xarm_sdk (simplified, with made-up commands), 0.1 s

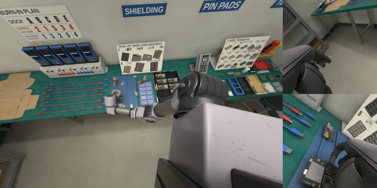R 482 -350 32, 0 0 -100, 18 -98 0, 26, tips 15 19 109, 24 76 110, 5 44 65, -12 41 58, -27 38 53. L 299 360 194, 0 0 -100, -100 0 0, 96, tips 15 12 123, 26 -105 124, 5 -106 125, -16 -106 122, -40 -102 103. Base. Head -76 66. Camera 174 -58 900, 10 -40 -91, -97 -24 0
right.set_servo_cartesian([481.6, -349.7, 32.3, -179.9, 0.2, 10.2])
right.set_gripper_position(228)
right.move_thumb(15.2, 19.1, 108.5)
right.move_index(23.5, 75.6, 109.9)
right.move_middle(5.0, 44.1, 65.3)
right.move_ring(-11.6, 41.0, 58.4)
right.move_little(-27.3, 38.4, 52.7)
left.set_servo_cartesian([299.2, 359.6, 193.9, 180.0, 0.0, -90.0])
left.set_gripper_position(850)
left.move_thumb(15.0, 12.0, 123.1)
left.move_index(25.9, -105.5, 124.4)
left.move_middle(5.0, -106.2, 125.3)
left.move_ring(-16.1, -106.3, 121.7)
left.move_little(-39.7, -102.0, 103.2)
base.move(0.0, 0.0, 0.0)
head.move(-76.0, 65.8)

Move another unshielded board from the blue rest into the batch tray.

right.set_servo_cartesian([471.2, -353.7, 36.3, -179.4, 0.3, 15.0])
right.set_gripper_position(95)
right.move_thumb(15.9, 23.2, 107.7)
right.move_index(23.6, 72.1, 108.8)
right.move_middle(5.0, 44.1, 65.1)
right.move_ring(-11.5, 41.9, 57.5)
right.move_little(-27.2, 38.9, 52.1)
base.move(-0.1, -0.1, 0.0)
head.move(-75.9, 65.8)
